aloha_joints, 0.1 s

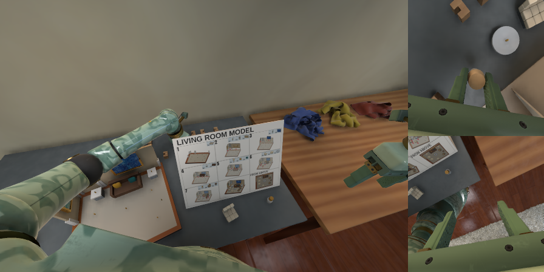R joints 115 77 -106 129 133 -111 77, 338 -334 321, -1 -1 -100, 20 -98 1, 70. L joints 43 30 -49 81 71 -89 34, 541 198 78, 26 -14 -96, -47 -88 0, 26. Torso joints 415. Base. Head 12 49. Camera 119 16 649, 65 13 -75, 20 -98 0
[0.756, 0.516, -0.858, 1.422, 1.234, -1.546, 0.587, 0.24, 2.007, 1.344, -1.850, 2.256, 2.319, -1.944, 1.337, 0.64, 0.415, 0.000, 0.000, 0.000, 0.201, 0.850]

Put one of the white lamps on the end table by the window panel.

[0.797, 0.554, -0.843, 1.507, 1.324, -1.659, 0.662, 0.18, 2.007, 1.344, -1.850, 2.256, 2.318, -1.944, 1.336, 0.63, 0.415, 0.000, 0.000, 0.000, 0.201, 0.850]
